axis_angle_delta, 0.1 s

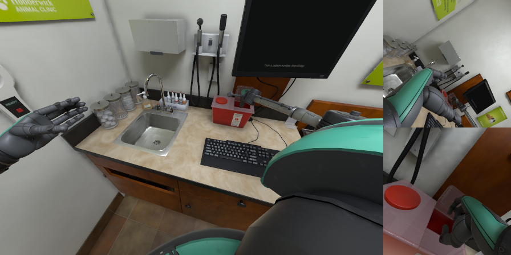R 549 -666 175, 30 -29 -91, 64 -64 42, 17, tips 16 24 107, 17 68 108, 6 44 65, -10 42 58, -22 41 53. L 452 100 415, -17 -97 15, -98 17 -1, 96, tips 15 12 123, 21 -106 124, 4 -106 125, -13 -107 122, -28 -104 102. Camera 78 -41 607, 64 -36 -67, -48 -88 1

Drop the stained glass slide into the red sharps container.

right position: 0.0 0.0 0.0; gripper: 2.1; thumb: 0.0 -0.2 -0.1; index: -0.1 0.3 -0.1; middle: 0.0 -0.1 0.7; ring: 0.0 -0.1 0.6; little: 0.0 -0.1 0.4
left position: 0.0 0.0 0.0
